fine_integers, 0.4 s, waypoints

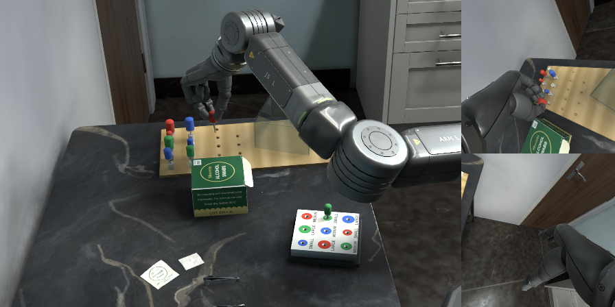R 564 -148 236, 0 0 -100, 100 0 0, 96, tips 15 -12 123, 21 106 124, 4 106 125, -13 107 122, -28 104 102. L 675 330 130, 1 1 -100, -98 20 -1, 7, tips 15 -36 124, 24 -58 125, 6 -56 126, -10 -41 58, -21 -40 53. Camera 63 1330 796, 42 -73 -55, -88 -47 -5
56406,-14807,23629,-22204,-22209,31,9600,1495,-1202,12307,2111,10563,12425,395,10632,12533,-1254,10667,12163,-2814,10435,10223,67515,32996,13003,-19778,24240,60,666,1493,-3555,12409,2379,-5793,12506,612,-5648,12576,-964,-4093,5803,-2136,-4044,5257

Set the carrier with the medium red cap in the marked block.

56474,-14795,23631,-22207,-22203,29,9600,1492,-1200,12307,2112,10562,12425,393,10631,12533,-1256,10666,12164,-2815,10434,10224,57994,36984,13079,-18827,24981,-92,0,1506,-4637,12117,2285,-5216,12324,613,-5048,12276,-1061,-4209,5661,-2141,-4159,5111
